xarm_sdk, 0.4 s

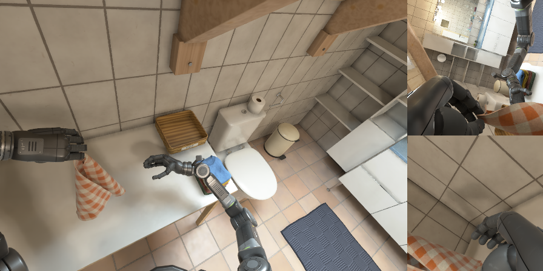R 539 -95 220, -13 99 0, 99 13 0, 57, tips 15 11 124, 21 83 126, 4 83 125, -13 83 122, -28 85 109. L 535 119 482, 36 -48 -80, 49 83 -27, 0, tips 15 -42 123, 21 -56 125, 4 -54 125, -13 -51 122, -27 -52 109. Base. Camera 167 70 994, 45 -47 -76, -48 -84 23
right.set_servo_cartesian([539.3, -95.3, 220.1, -21.3, -89.7, -61.0])
right.set_gripper_position(507)
right.move_thumb(14.8, 10.8, 124.1)
right.move_index(21.2, 83.0, 125.6)
right.move_middle(3.5, 83.1, 125.2)
right.move_ring(-12.9, 83.1, 121.6)
right.move_little(-27.9, 84.5, 109.5)
left.set_servo_cartesian([534.8, 118.7, 481.9, -161.3, 32.2, 159.5])
left.set_gripper_position(0)
left.move_thumb(15.4, -41.9, 123.1)
left.move_index(21.0, -56.4, 125.1)
left.move_middle(4.0, -53.9, 124.9)
left.move_ring(-12.8, -50.6, 121.8)
left.move_little(-27.1, -52.3, 109.4)
base.move(0.0, 0.0, 0.0)

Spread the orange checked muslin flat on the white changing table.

right.set_servo_cartesian([529.0, -98.6, 220.1, 41.2, -89.7, -120.0])
right.set_gripper_position(467)
right.move_thumb(14.8, 13.7, 124.1)
right.move_index(21.2, 80.8, 125.6)
right.move_middle(3.6, 81.3, 125.2)
right.move_ring(-12.9, 82.5, 121.6)
right.move_little(-27.9, 84.2, 109.5)
left.set_servo_cartesian([516.2, 112.0, 481.8, -152.0, 24.9, 159.2])
left.set_gripper_position(4)
left.move_thumb(15.9, -44.5, 122.3)
left.move_index(20.7, -54.2, 124.8)
left.move_middle(4.0, -53.7, 124.8)
left.move_little(-27.0, -52.3, 109.4)
base.move(0.1, -0.1, 0.0)
